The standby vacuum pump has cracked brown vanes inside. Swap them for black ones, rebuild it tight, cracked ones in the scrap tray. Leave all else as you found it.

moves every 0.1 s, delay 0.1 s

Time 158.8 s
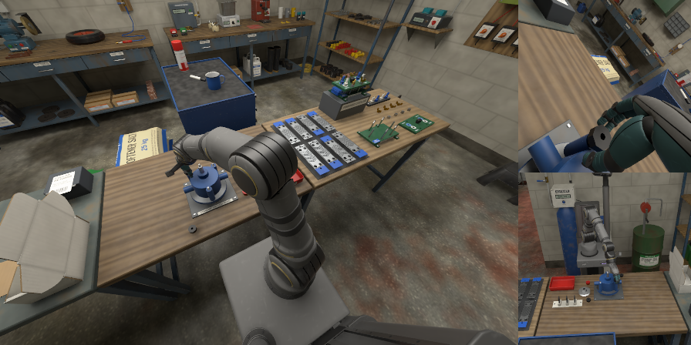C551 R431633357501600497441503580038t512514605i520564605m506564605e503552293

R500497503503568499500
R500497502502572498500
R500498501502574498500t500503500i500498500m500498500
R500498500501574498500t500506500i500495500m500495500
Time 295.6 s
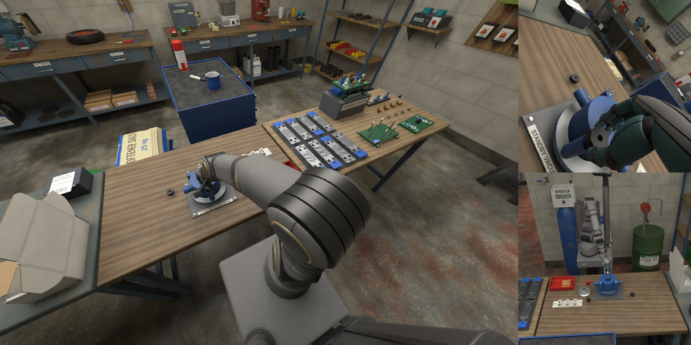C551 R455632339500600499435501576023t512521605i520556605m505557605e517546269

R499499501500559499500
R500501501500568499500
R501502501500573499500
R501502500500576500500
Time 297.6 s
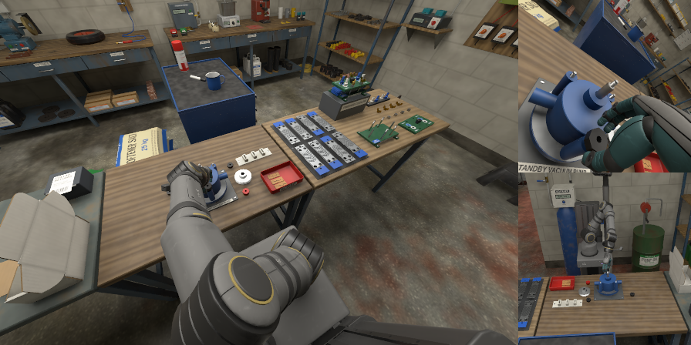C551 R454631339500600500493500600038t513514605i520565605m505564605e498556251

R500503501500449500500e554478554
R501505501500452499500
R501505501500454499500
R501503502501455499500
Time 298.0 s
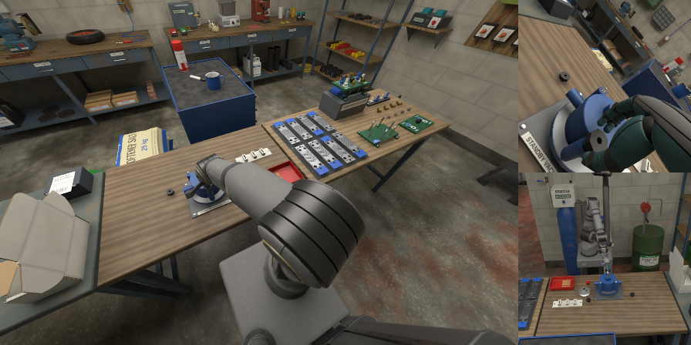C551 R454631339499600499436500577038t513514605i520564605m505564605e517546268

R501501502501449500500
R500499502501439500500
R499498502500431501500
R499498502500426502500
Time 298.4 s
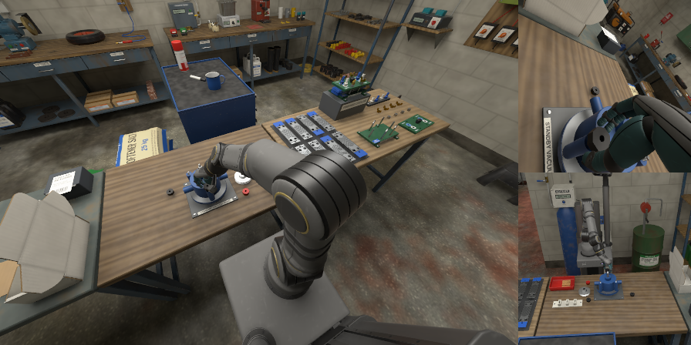C551 R454632338501600499405502532038t513514605i520564605m505564605e520546279

R501499501500425502500
R502500501500425501500t499501500i500499500m500499500
R502500500500425501500t499505500i500495500m500496500
R502500501500426500500i500495500
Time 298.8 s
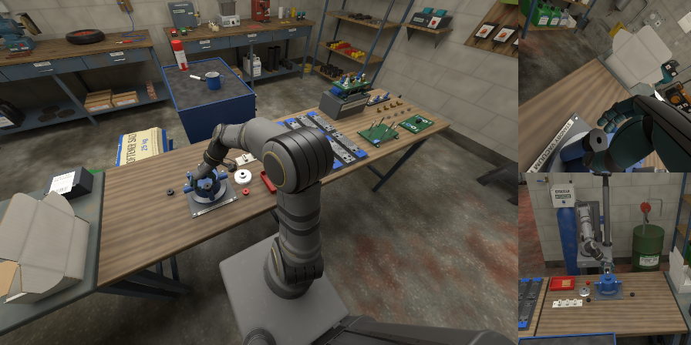C551 R454632338500600500413500451038t513514605i520564605m505564605e516551297

R502500501499442500500t500505500i500495500m500495500
R501500501499465500500t500499500i500494500m500496500
Rt500499500i500494500m500496500
Ri500494500m500496500
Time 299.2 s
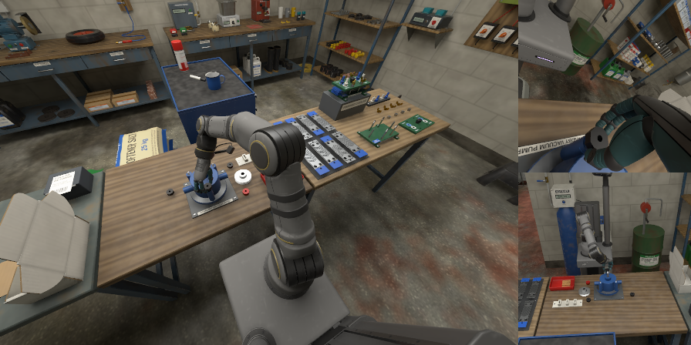C551 R454632339500600500464500407028t513518605i520558606m505559605e510558310

Ri500500499m500496501
Rm500496500
R501500501500507500500t500502500i500497500m500499500
R501500501500528500500t500509498i499493499m500498498
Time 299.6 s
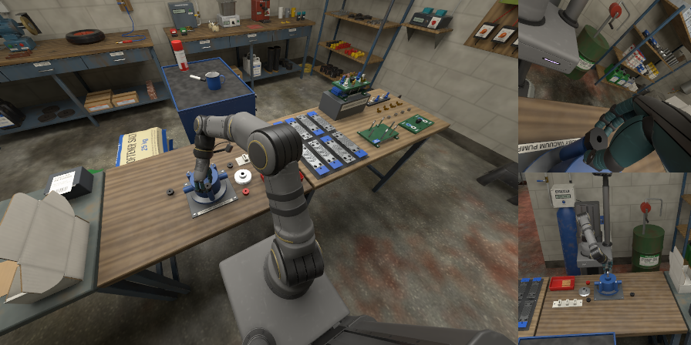C551 R454632339500600500468500405027t513517605i520557605m505555606e510559311

R500500501500550500500t501512498i499491499m500496498
R500499501500566500500m500495498
R500499501500573500500t502511498
R501499501500575500500t502513497i499493498m499494498
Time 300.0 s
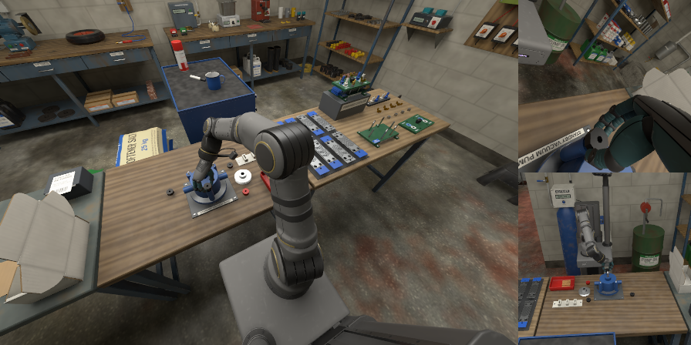C551 R454632338500600500431500427024t512518604i520554606m506555605e514554304

R501499501500575500500t502515496i499492497
R502500501500575500500t503517496m500494497
R502500501500572500500i498492497m500493497
R502499501500562501500
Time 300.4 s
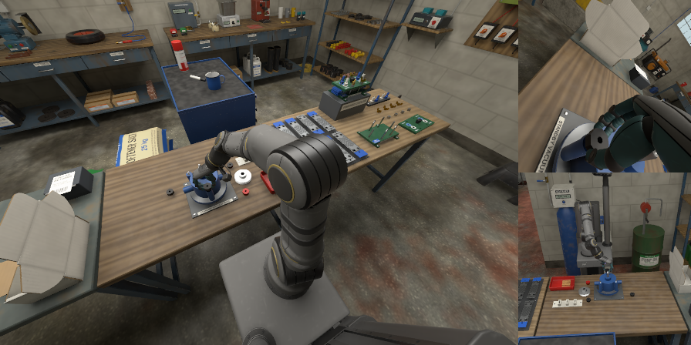C551 R454632339501600500400501503023t511519604i521554605m505555605e519547285

R501499500501552501500i498491497
R500499500501545501500e494501471
R500498500501544501500
R499498500501545500500
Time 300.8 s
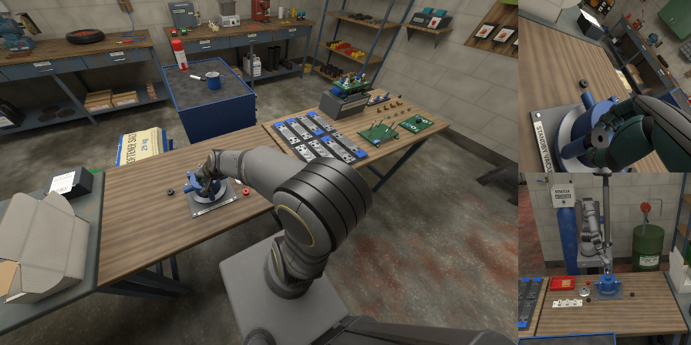C551 R454632339500600499423501564023t512520604i521555606m505556605e520546273

R499498500500547500500e456514454
R500498500500554499500
R500500501500562499500
R501501500500570499500
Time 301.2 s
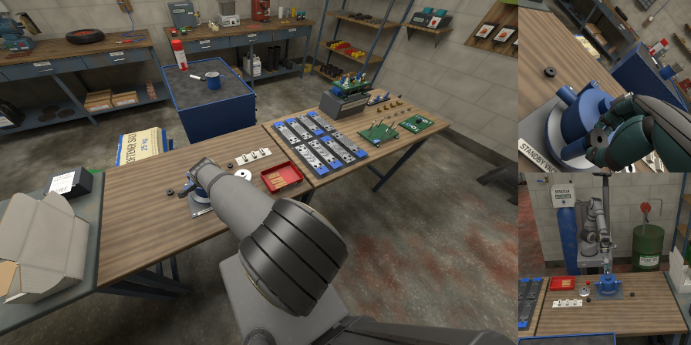C551 R454632339499600500466500594023t512521604i521555605m505556605e508550259

R501501500500573499500
R501501500500575499500
R501501500500575500500t502513496m500491496
R501501499500575500500t501506499i499495499m500496499
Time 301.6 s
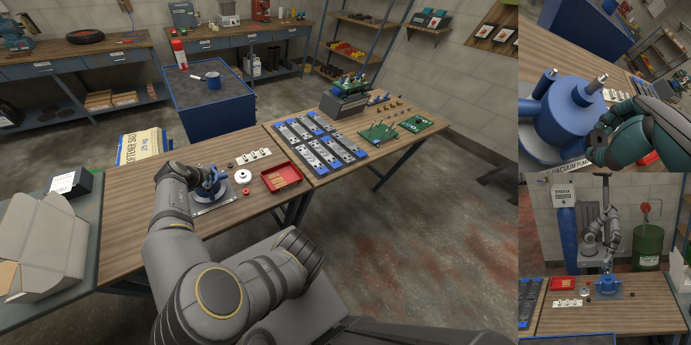C551 R455632339499600500534500594022t513521604i521555605m505556605e484567248

R501501499500575500500t500499500i500501500m500501500
R500501499499559499500
R500501499499534499500t500498500i500502500m500502500
R501500499499499500500t500498500i500502500m500501500
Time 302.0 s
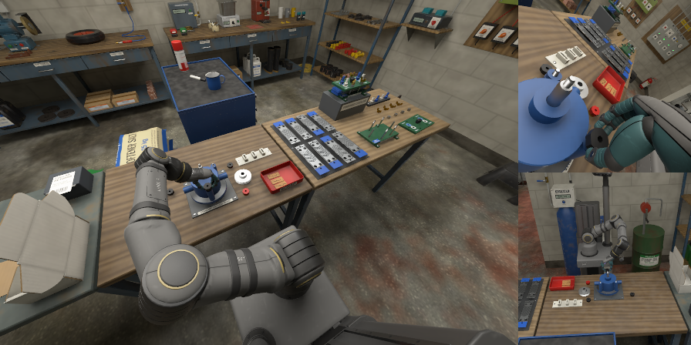C551 R454632339500600501595500530025t512519604i521556606m505558606e468581259

R501499499499468500500t500496500i500503500m500502500e516483476
R501499500500445500500t500495500i499508499m500506499
R501499501500431500500i499508499
R501499501500426500500i499505500m500504500
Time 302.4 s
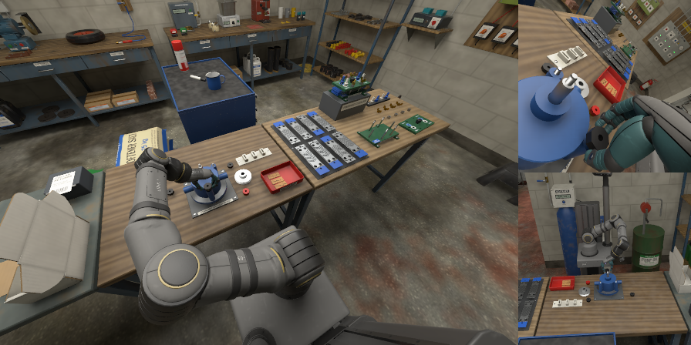C551 R454632339500600500588500547032t512516604i521561606m506561605e471578256

R501499501500423500500i500501500m500501500
R501500500501423500500
R500500500501423500500i500499500
R500501500501429500500
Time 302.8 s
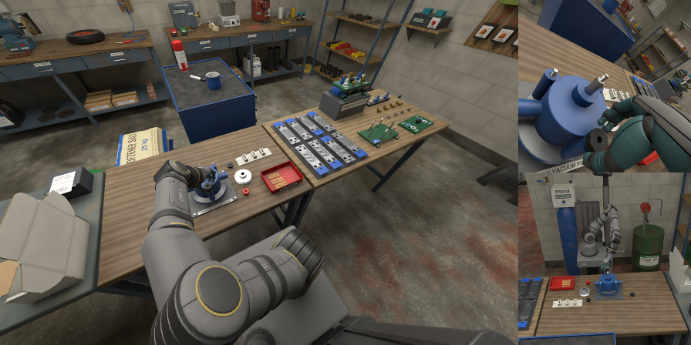C551 R454632339500600499523501597039t512514604i520565605m506565605e489562249

R500502500501438500500
R500503501501447500500
R501505501500452499500
R502505501500455499500
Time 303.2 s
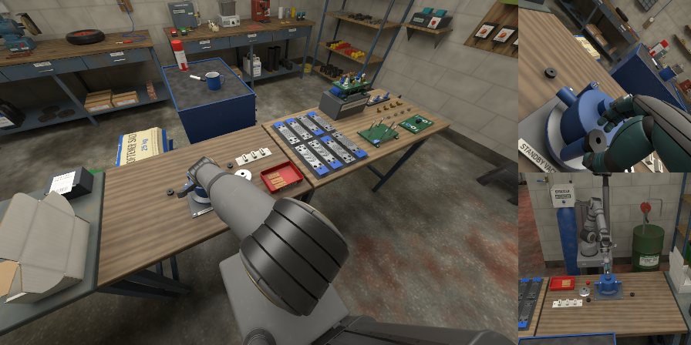C551 R454631339499600500451500587039t512514604i520565605m506565605e513548264

R502504501500456499500
R501501502501456500500
R500499502501449500500
R499499502501439501500
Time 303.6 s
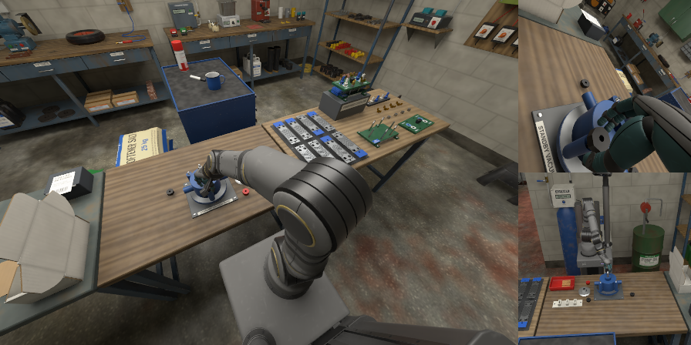C551 R454633338501600499415501553039t512514604i520565605m506565605e520546275

R499499501500430501500
R500499502500425502500e490514559
R501499501500423501500
R501499501500423501500t500501500i500499500m500499500
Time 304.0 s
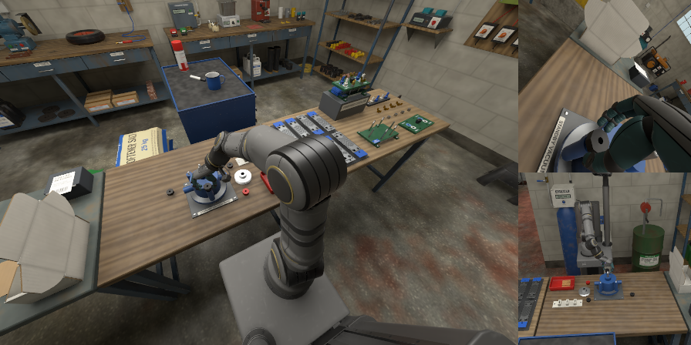C551 R454632338501600500401501484039t512514604i520565605m506565605e517548289

R502499501500423501500t500505500i500495500m500495500
R502500501499424500500
R502500501499441500500i500495500m500495500
R501500501499465500500t500504500i500495500m500495500
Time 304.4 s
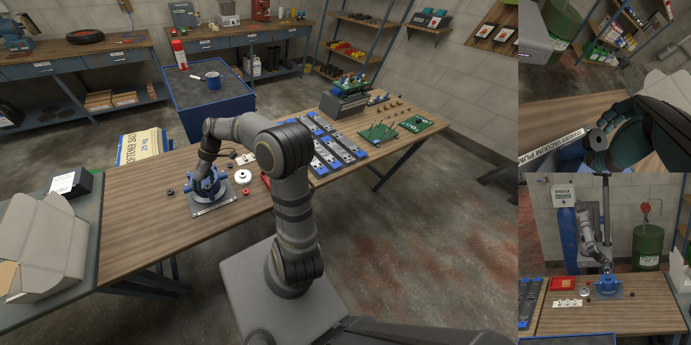C551 R454632338500600501449500414032t512517604i520561605m506561605e512556307

R501500500500485500500t500499500i500495500m500495500
Ri500495500m500495500
Ri499500500m500495500
Rt501506499i499499499m500499499
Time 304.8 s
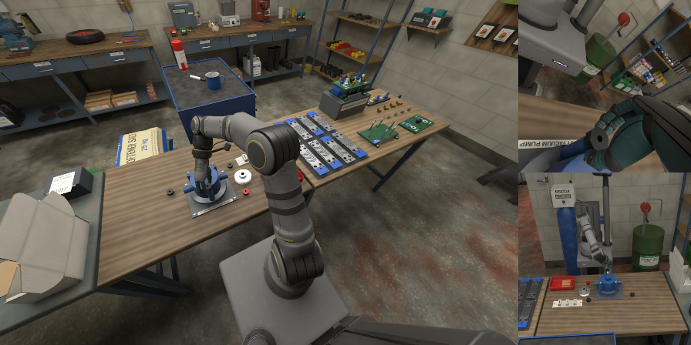C551 R454632338500600500478500402027t513517604i520556605m506556605e509560312

R500499501500507500500t501513498i499496499m500497498
R500499501500529500500t501515497i499494498m500496497
R500499500500551500500t501511498m500495498
R500499500500568500500t501511498i499493499m499494499
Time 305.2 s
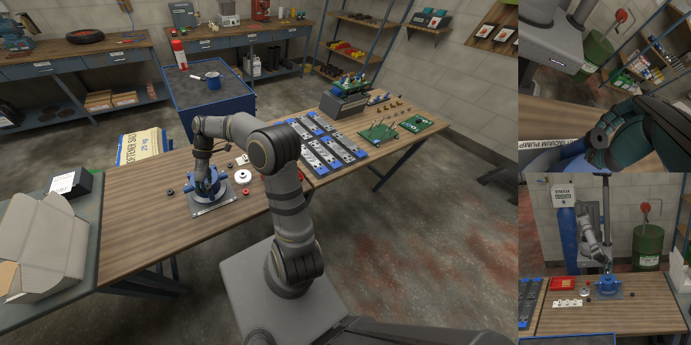C551 R454632338500600500469500405024t513519604i520556605m506556605e510559311

R500499500500574500500t501512498m499494499
R500499501499577500500t501513497
R501499501500577501500t502516496i500494498m500495498
R501500501500577501500t502518496m500494498
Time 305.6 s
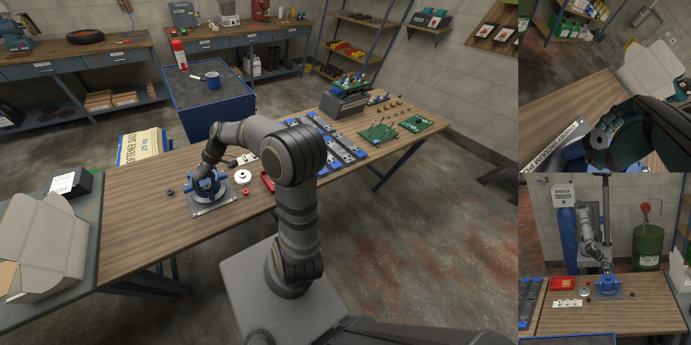C551 R454632338501600500411501454024t512518605i519554605m505554605e516550297

R501500501500574500500i499494498
R501500501500565500500t503517496m500493497
R501499501501555501500
R500499501501548501500e494501467
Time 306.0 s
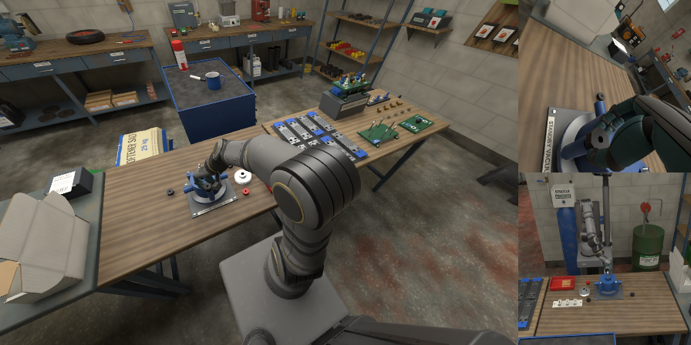C551 R454633339501600499406502535023t511520604i520555605m505556605e520546279

R500498500501546501500
R499498500501546501500
R499499500501547500500
R500499501500553500500
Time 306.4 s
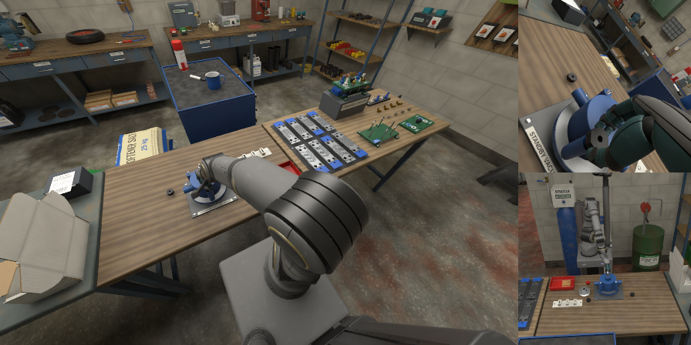C551 R454632339500600500438500579023t512520604i520556605m506556605e516547267

R500500501500563499500
R500500501500571499500
R501501501500575499500
R501501500500576500500
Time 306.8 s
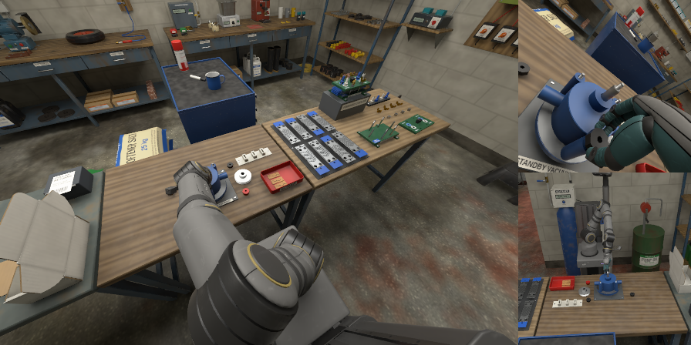C551 R454632339500600500499500600023t512521604i520556605m506557606e495558250

R501501500500577500500t503513497i499492498
R501501500500577500500t501506499i500496499m500496499
R501501499500577500500t500499500i500501500m500500501
R501501499500561499500t500499500m500501500
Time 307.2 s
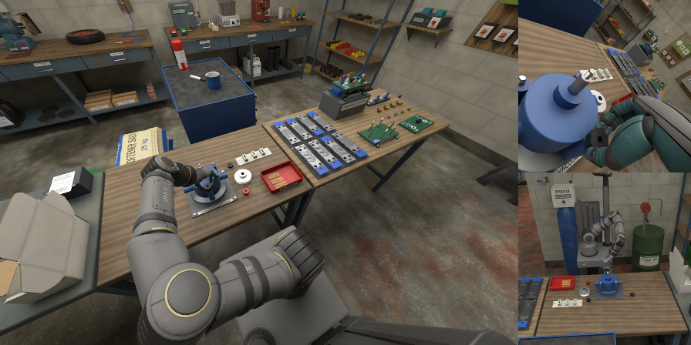C551 R454632339499600500576501565023t512520604i520555605m506557606e474576251

R500500499499535499500t500498500i499502500m500501500
R500500500499500500500t500498500i499502500m500502499
R501499500499468500500t500496500i500503500m500503499
R501499500500445500500t500495500i500507500m500507499
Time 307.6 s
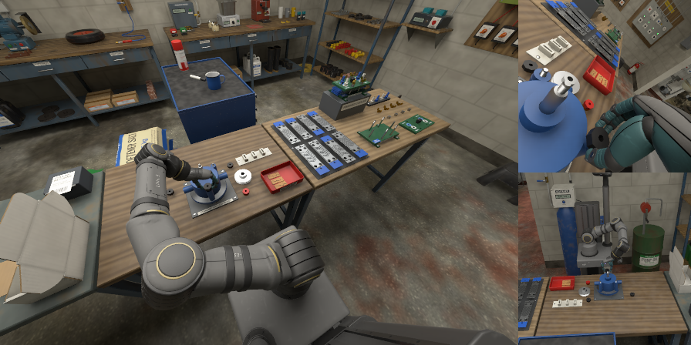C551 R454632339500600500597500522028t512519604i520559606m506559606e467583261

R501498500500433500500t501496500i500507500m500505500
R501499500500427500500i500504500
R501499501501425500500
R501500501501426500500i500499500
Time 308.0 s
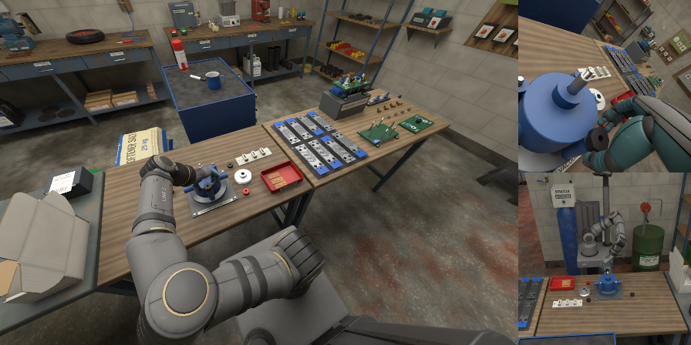C551 R454632339500600499571501571038t512514604i520565606m506565605e477574249

R501500501501428500500e574438524
R500500500501433500500
R500501500501440500500
R500503500501446500500e560470554
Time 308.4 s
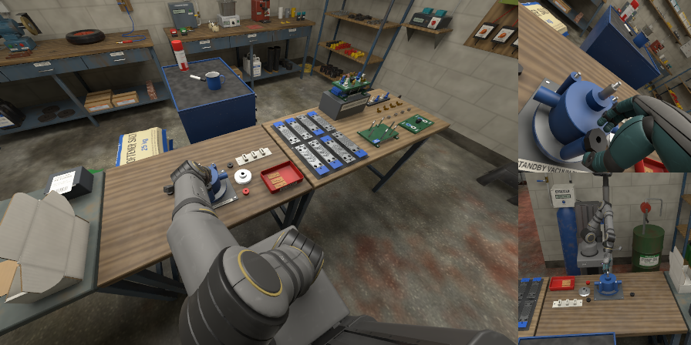C551 R454631339500600500486500599039t513514604i520565606m506565606e500554253

R500504501500451500500
R501504501500454499500
R501504501500455499500
R501502502501454499500
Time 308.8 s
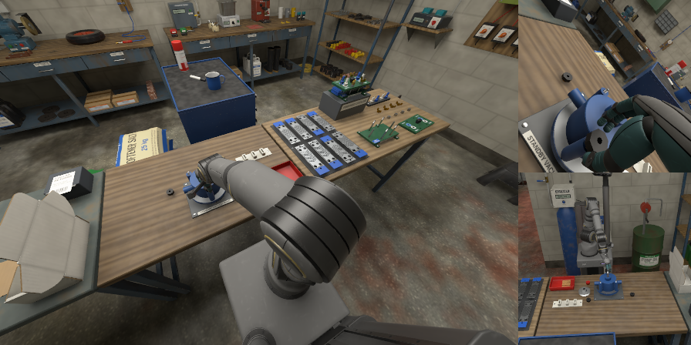C551 R454632339499600499434500575039t513514604i520565606m506565606e518546269

R500500502501447500500
R500499502501437501500
R499499502500430501500
R500499501500425502500
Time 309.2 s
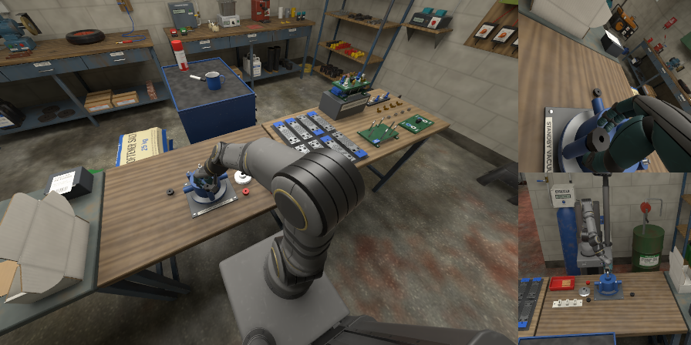C551 R454633338501600499404502527039t513514604i520565606m506565606e519546280

R501499501500424501500e491519562
R502500501500424501500t500502500i500498500m500498500
R502500501500425501500t500505500i500494500m500494500
R502500501499426500500
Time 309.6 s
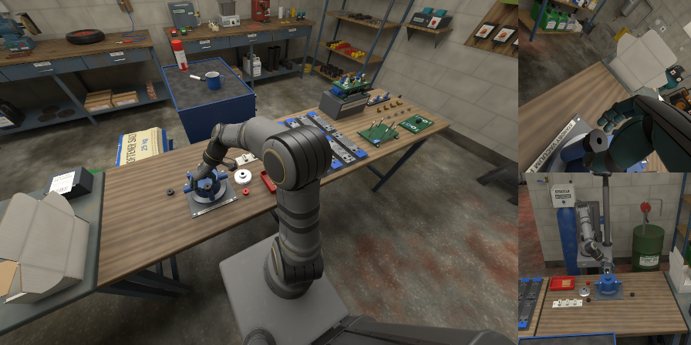C551 R454632338501600500416501446038t513514604i520564606m506565606e516551299

R502500501499444500500t500505500i500494500m500494500
R501500501500467500500t500499500i500494500m500494500
R501499500500487500500i500494500m500494500
Ri500499500m500494500
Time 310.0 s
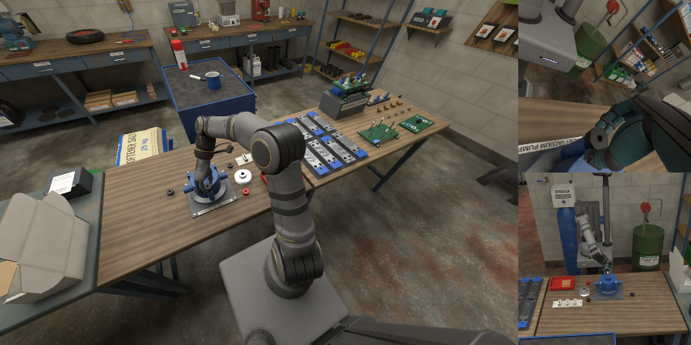C551 R454633338500600500468500405027t513518605i520557606m506558606e511559312

Rt500505499i500496499m499498499
Rt501512498i499494498m499496497
R501500501500509500500t501516497i499492498m499494497
R500499501500530500500t501512498i499494498m500495498
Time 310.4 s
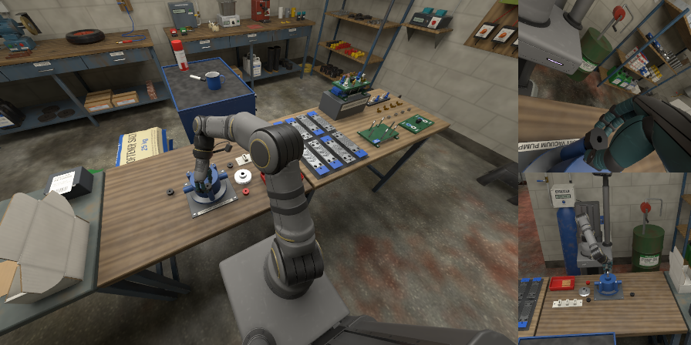C551 R454632338500600500472500404026t513517604i520556606m505555606e511560312

R500499501500552500500i499493498m500494498
R500499501500567500500
R500499501500574500500
R500499501500576500500t501512497
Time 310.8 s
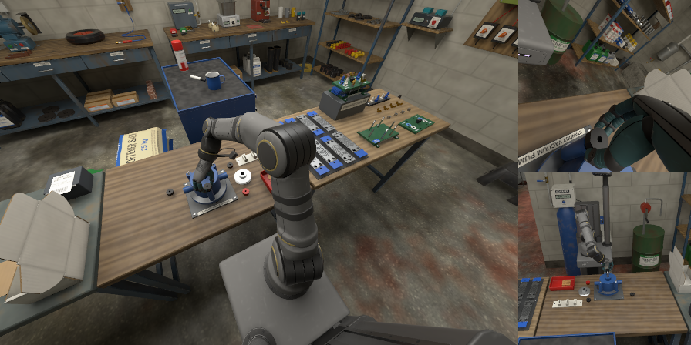C551 R454633338500600500440500420024t513519604i520555605m505555605e515554305

R501499501500576500500t501515497i499493498m500494498
R501500501500576501500t502516496i499492498m500493497
R502499501500572501500t503517496
R502499501500562501500m500492497
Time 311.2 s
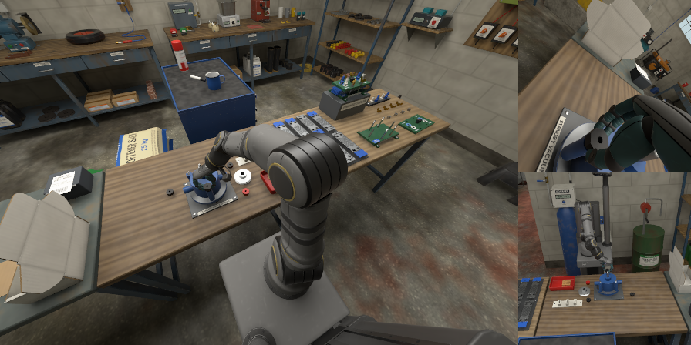C551 R454633339501600500400501503023t511519604i521554605m505555605e519547285

R501499501501552501500
R500499500501545501500
R500498500501543501500i497490497m499490496e484503469
R499498500501544501500
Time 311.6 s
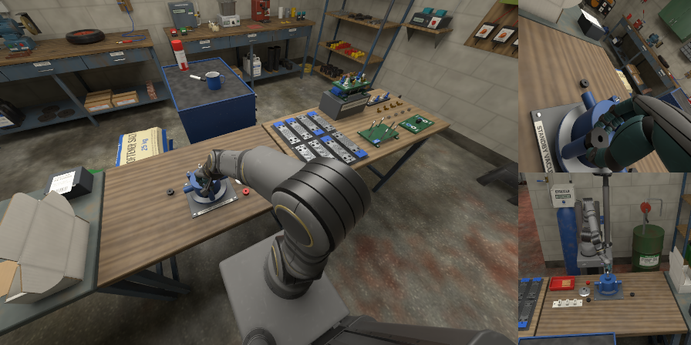C551 R455633339501600499419501558023t512520604i521555606m506556605e520546273

R500498500500545500500
R500499501500551499500
R500499501500560499500
R501500501500569499500
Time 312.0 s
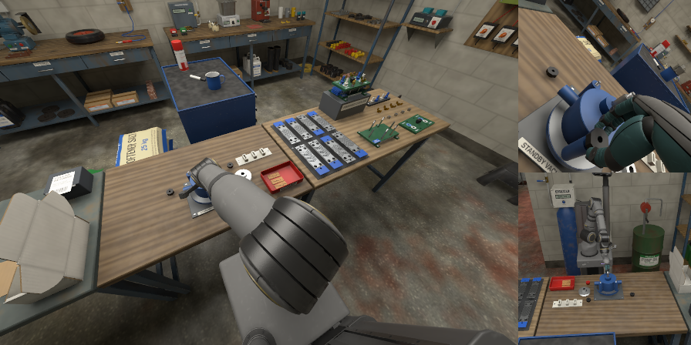C551 R454632339499600499463500593023t512520604i520555606m505556606e509549259

R501501500500574499500
R501501500500575499500
R501501499500575499500
R501501499500575499500t501507499i499495499m500495499
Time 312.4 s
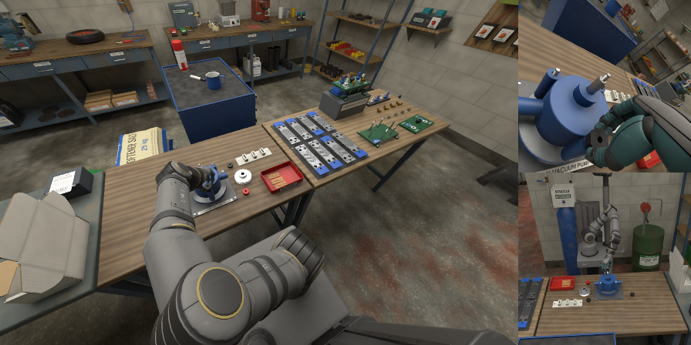C551 R454632339499600500541500591023t513520604i520555606m505556606e484567248

R501500499500576500500t500499500i500500501m500500501
R500500499499562500500i500501500m500501500
Rt500498500i500501499m500501499
R501500499499504500500t500498500i500502499m500501499
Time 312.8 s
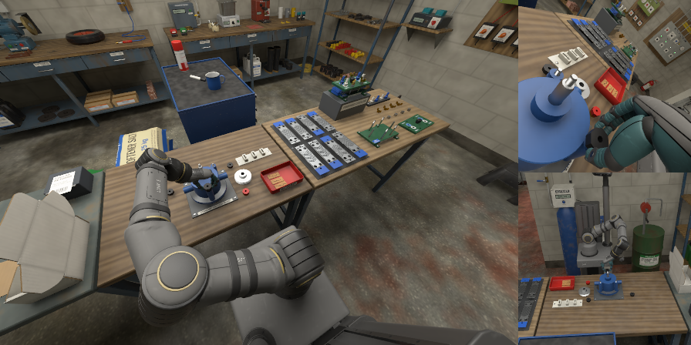C551 R454632339500600501595500532026t512519604i520557607m505558607e468581259

R501500499500471500500t500497500i499502500m500502500
R501499500500447500500t500494500i499509500m500507500
R501499500500433500500t500496500i499509499m500506499
R501498501500427499500i500506499m500504499
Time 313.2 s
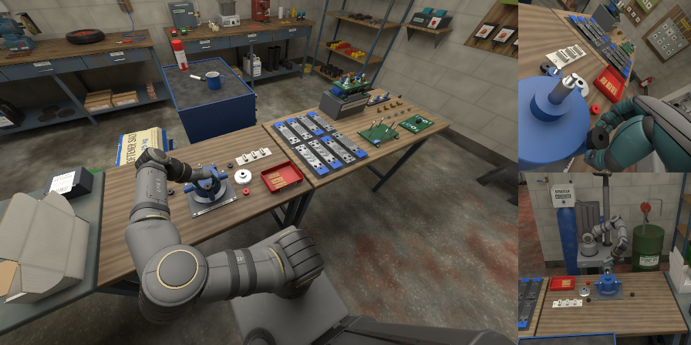C551 R454633339499600500589501545032t512516604i520561606m506561606e470579256

R501499501501424499500i501501500
R501500500501423500500i501499500
R501500500501424500500i500498500
R501501500501429500500
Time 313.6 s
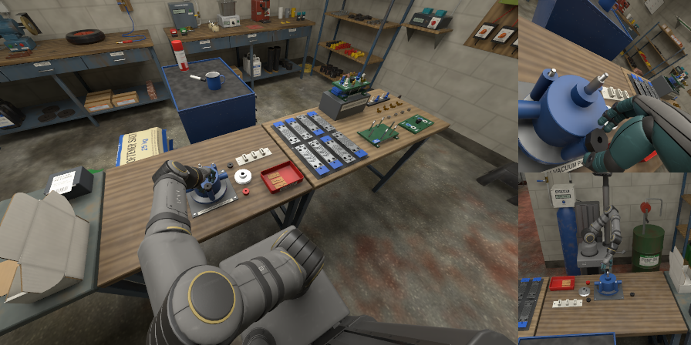C551 R454632339500600500537500593039t512514604i520566605m506565605e487564248

R500502500501438500500i500499500
R500503500500446500500e560471555
R500504501500452499500
R501504501500454499500
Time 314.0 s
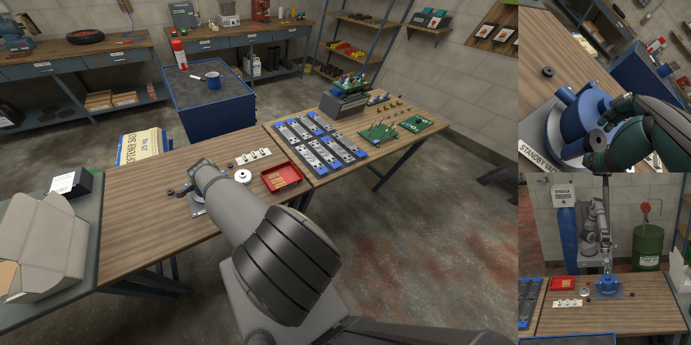C551 R454631339499600500454500589039t512514604i520565605m506565605e511548262

R501504502500455499500
R501502502501454500500
R500500502501447500500
R500499501501437501500
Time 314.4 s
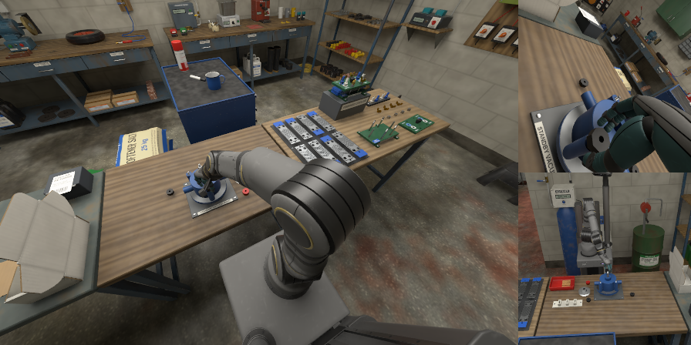C551 R454633338501600499417501555039t512514604i520564605m506565605e520546275

R500499501501429501500
R500499502500425502500
R501499502500424501500e492520563
R501500501500424501500t501502500i500498500m500499500
